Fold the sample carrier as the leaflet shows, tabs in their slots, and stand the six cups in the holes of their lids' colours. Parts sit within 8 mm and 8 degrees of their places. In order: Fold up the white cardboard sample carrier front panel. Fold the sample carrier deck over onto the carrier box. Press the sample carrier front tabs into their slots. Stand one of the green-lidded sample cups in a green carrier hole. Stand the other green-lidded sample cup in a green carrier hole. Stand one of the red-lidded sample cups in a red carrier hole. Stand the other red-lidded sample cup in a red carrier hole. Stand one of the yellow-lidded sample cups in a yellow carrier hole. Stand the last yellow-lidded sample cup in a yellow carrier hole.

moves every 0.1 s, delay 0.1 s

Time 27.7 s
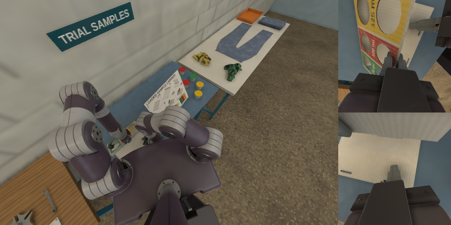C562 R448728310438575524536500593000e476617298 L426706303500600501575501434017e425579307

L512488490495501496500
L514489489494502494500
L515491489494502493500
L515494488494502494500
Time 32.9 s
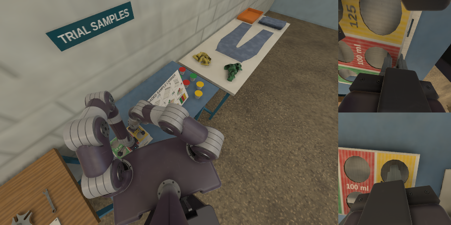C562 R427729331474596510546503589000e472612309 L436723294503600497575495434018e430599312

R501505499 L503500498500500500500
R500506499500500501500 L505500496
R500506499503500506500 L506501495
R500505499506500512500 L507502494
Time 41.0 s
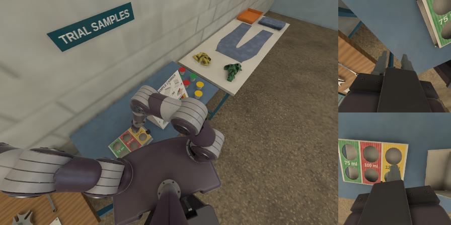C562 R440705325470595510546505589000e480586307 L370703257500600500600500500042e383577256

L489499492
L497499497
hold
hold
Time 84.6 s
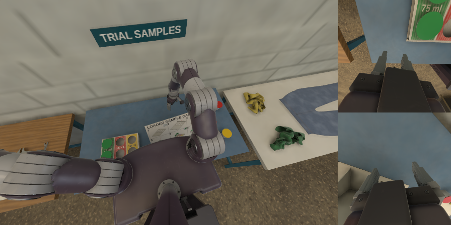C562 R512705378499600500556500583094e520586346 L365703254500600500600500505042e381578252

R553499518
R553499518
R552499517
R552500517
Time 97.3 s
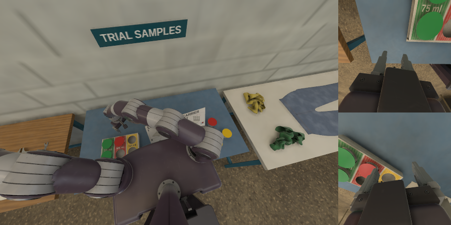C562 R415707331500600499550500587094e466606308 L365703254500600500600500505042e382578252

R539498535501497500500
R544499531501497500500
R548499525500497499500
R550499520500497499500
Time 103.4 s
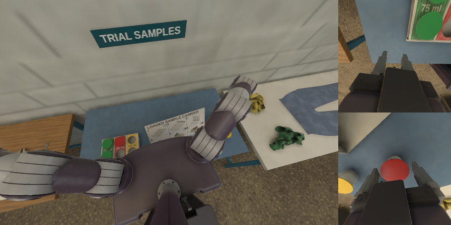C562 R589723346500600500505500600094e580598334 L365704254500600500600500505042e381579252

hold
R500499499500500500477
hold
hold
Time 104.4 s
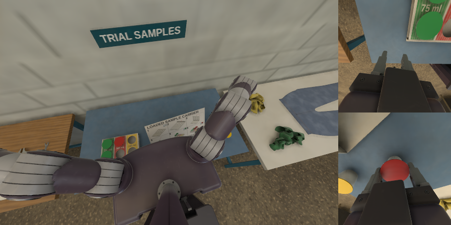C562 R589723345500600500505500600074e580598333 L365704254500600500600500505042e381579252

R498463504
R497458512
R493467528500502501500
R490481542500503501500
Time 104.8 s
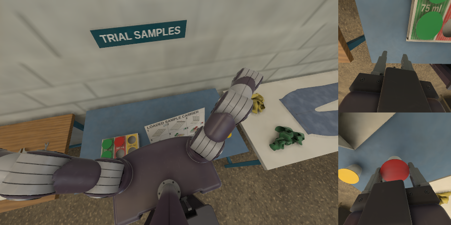C562 R588707350501600500506500600074e574583333 L365704254500600500600500505042e381579252

R489491551500503500500
R489497553500503500500
R489499553501502501500
R487499552501502501500
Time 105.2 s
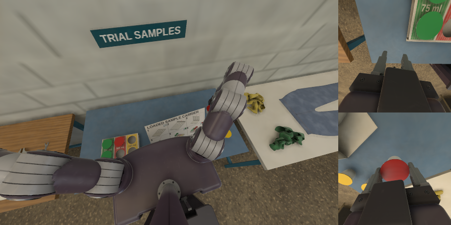C562 R583704371500600499511501599074e567587341 L365704254500600500600500505042e381579252

R482499549501503500500
R475499545502504500500
R464499534502504500500
R455499521501504500500
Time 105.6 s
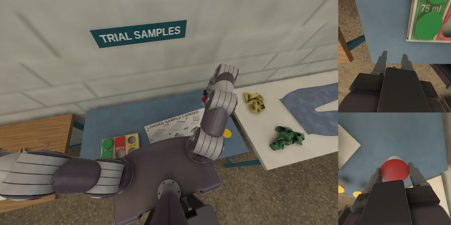C562 R573704392500600499515501599074e558595348 L365704254500600500600500505042e381579251

R450499505501503500500
R448499492500503501500
R448499484500503501500
R448499481500503501500
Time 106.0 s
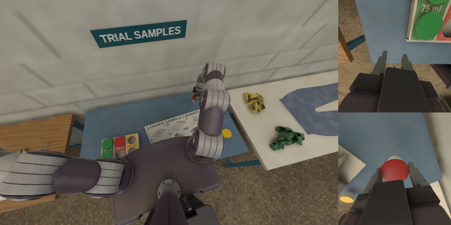C562 R552704392501600500521500598074e545591349 L365704253500600500600500505042e381579251

R449499481500503501500
R449500481
R450500481499502501500
R450500480499503501500
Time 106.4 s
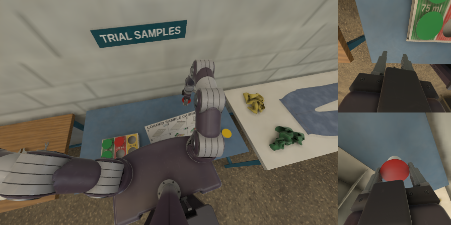C562 R530704385501600500524499597074e530587348 L365704253500600500600500505042e381579252

R449499480500503501500
R449499481500503501500
R450499481500503501500
R450499481500502501500
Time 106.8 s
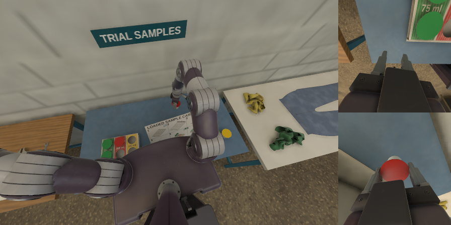C562 R508704377501600500529499596074e515585343 L365704253500600500600500505042e381579252

R450500481499502501500
R450500480499503501500
R450499481500503501500
R449499481500503501500
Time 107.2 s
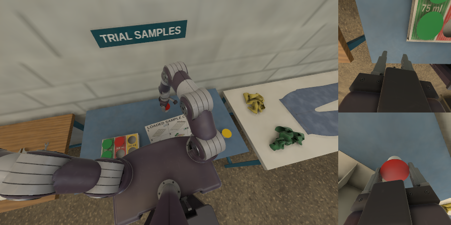C562 R486704368501600500533500594074e501586337 L365704253500600500600500505042e382579252

R450499481
R450499481500502501500
R450499481500503501500
R450500481500503501500
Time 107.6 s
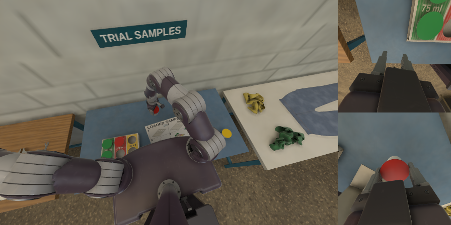C562 R467704362501600500536499593074e491588332 L365704254500600500600500505042e382579252

R450499480500503501500
R450499480500503502500
R450499480500502502500
R451499479500502501500
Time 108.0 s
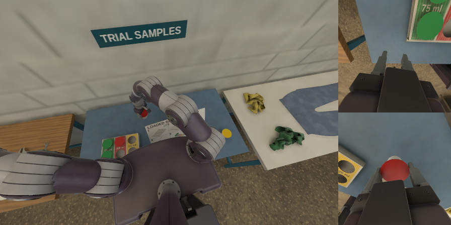C562 R443704352501600500541499591074e477595322 L365704254500600500600500505042e382579252

R454499475500503501500
R457499469499503501500
R463500462499503501500
R470500456500503501500
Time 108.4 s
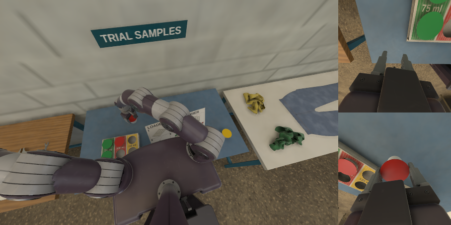C562 R423704340501600500545500590074e469602313 L365704254500600500600500505042e382579252

R479500451500503501500
R486500447500503501500
R491500446500503501500
R493499446499503500500
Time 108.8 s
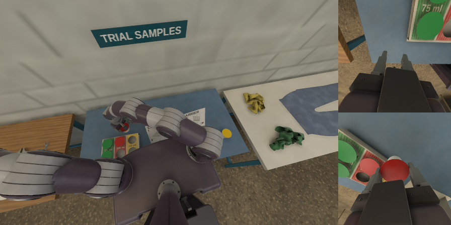C562 R415705322500600501548499588074e465601303 L365704254500600500600500505042e382579252

R495499446499503500500
R495499450499502500500
R498500469499501500500
R501500489
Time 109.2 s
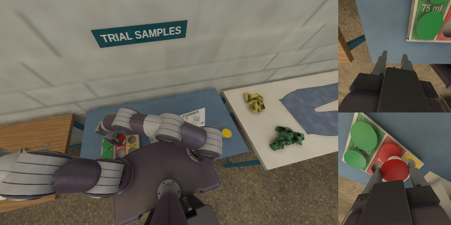C562 R412705298500600500552500585074e461599289 L365704254500600500600500505042e382579252

R502499499
hold
hold
hold
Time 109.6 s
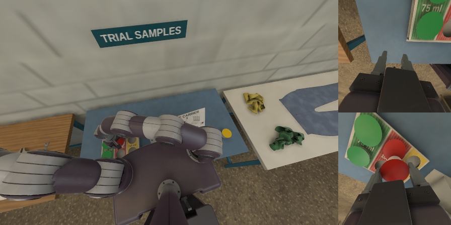C562 R412705297500600500552500585074e461599289 L365704254500600500600500505042e382579252

R498499479500501500500
R496499460500502500500
R497499459500502500500
R498499469500502500500
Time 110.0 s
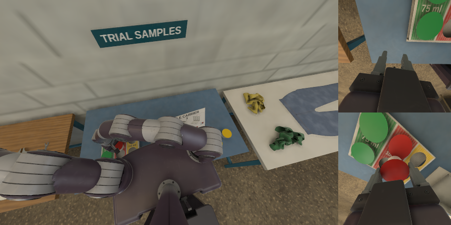C562 R411705287500600500554500584074e461599281 L365704254500600500600500505042e382579252

R500499484
hold
R502499500
hold
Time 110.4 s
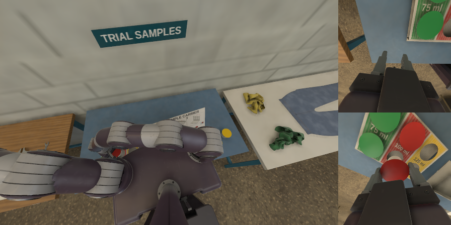C562 R410705281500600500555500584074e460599280 L366704254500600500600500505042e382579253

hold
hold
hold
R502499500
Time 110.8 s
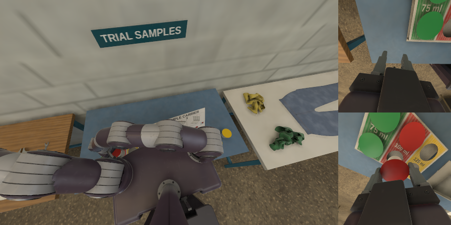C562 R410705281500600500555500584074e460599279 L365704254500600500600500505042e382579252

hold
hold
hold
R502509499
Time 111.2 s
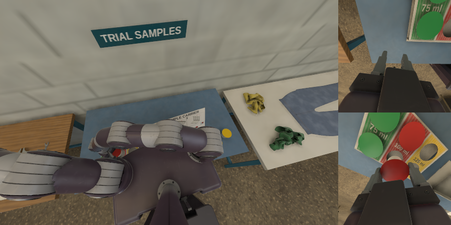C562 R410705281500600500555500584074e460599279 L365704254500600500600500505042e382579252

R503518499
R503521499
R501520500
R501520500
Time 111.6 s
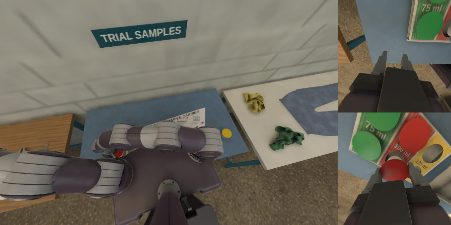C562 R411714281501600500555500584074e460607279 L365704254500600500600500505042e382579252

R501518500
R501515500
R501512500
R502507499
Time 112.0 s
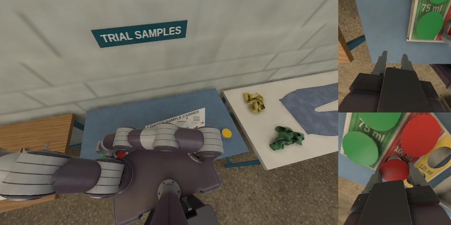C562 R411721281501600500555500584074e459614279 L366704254500600500600500505042e382579252

R502502499500500501511
hold
hold
hold
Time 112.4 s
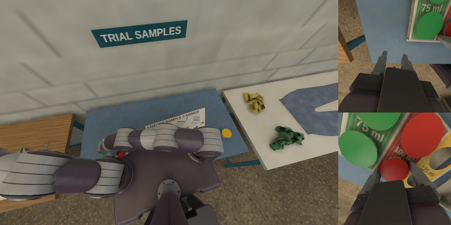C562 R411722281500600500555500584085e459614279 L365704254500600500600500505042e382579252

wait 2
R501482501
R501467504
R503465519
R507473535500500499509
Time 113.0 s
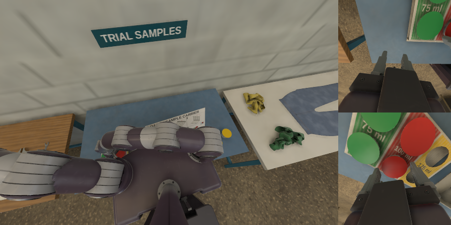C562 R411713282499600500555500584085e460604281 L366704254500600500600500505042e382579253

R507483547
R508493553
R508498556
R508498556
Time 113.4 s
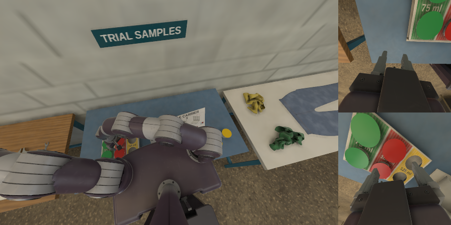C562 R413708300500600499555500584094e461601291 L365704254500600500600500505042e382579252

R509498554
R510498554
R515498552
R522499550
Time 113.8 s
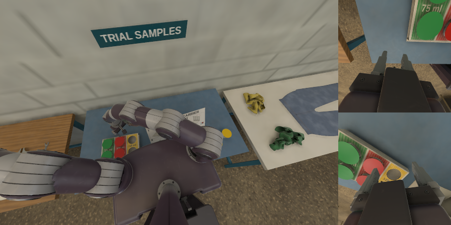C562 R416707327500600499555501584094e466605308 L365704254500600500600500505042e382579252

R529499546
R537498541
R543498533
R548499526
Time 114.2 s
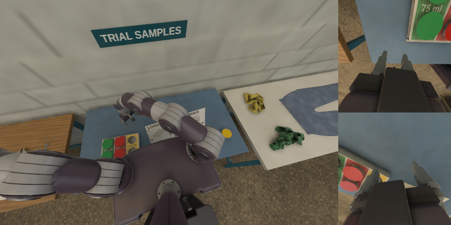C562 R427707344500600499555501584094e471603317 L365704254500600500600500505042e382579252

R552499521
R553499518
R553499517
R553499517
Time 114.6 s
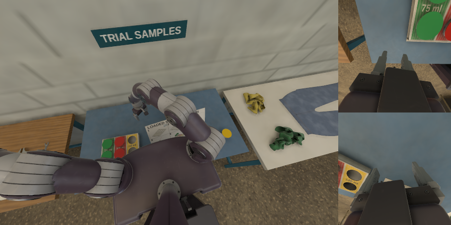C562 R451707355499600499555501584094e484593328 L365704254500600500600500505042e382579252

R554499517
R554499517501500499500
R553499517
R553499517
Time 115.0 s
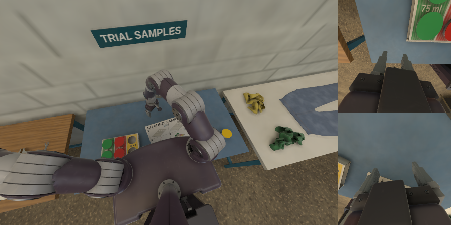C562 R470707363499600500555501584094e493590334 L365704254500600500600500505042e382579252

R554500517
R554500518
R554500518
R553499517
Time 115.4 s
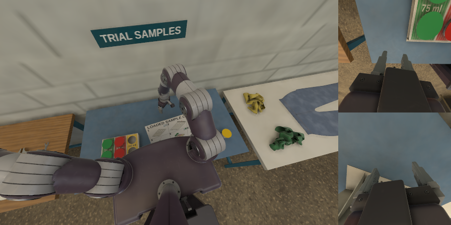C562 R495707372499600500555501584094e511588342 L365704254500600500600500505042e382579252

R553499517
R553499517
R554499517
R554500517
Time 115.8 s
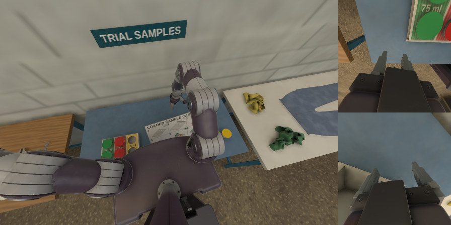C562 R518707380499600500555501584094e526589347 L365704254500600500600500505042e381579252

R553500518
R553499518
R553499517
R553499517
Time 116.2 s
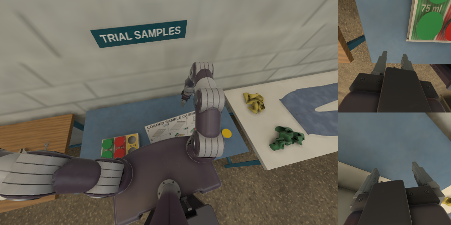C562 R540707388499600500554501584094e541592349 L365704253500600500600500505042e381579251

R554499517
R554500514
R554500506
R554499496
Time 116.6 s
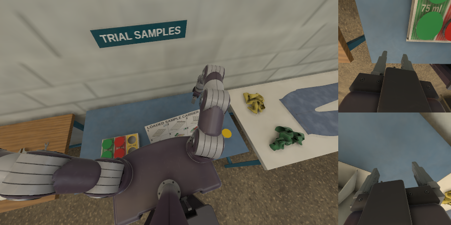C562 R563707395499600500555501584094e555598349 L365704253500600500600500505042e381579251

R549499481
R543499468
R535499459
R528499453
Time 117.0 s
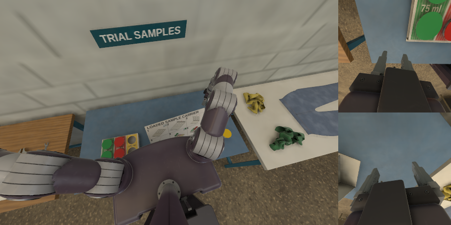C562 R583707386499600500555500584094e567595343 L365704253500600500600500505042e381579251

R524499449
R523499449499500499500
R523500449
R521500452
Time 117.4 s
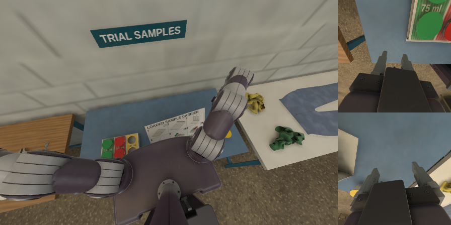C562 R592707367499600501554500584094e574589337 L365704254500600500600500505042e381579252

R513500470
R504500489
hold
R499499500
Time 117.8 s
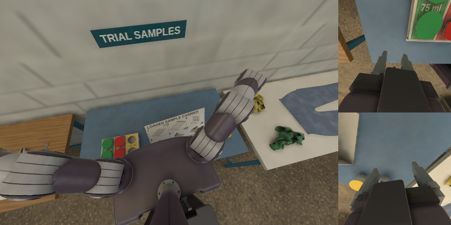C562 R598707355499600500554500584094e580587331 L364704254500600500600500505042e381579252

R501499496
R510499478
R519499459
R523500450
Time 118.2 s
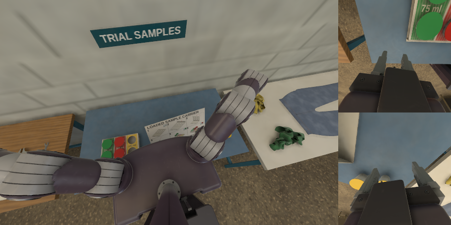C562 R600707351500600500554500584094e582586328 L365704253500600500600500505042e381579251

R524500448
R522500450
R521499453
R517499461
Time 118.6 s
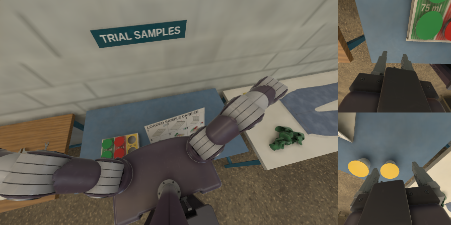C562 R611707328499600501554500584094e593583312 L365704254500600500600500505042e381579252

R513500471
R507500484
hold
hold
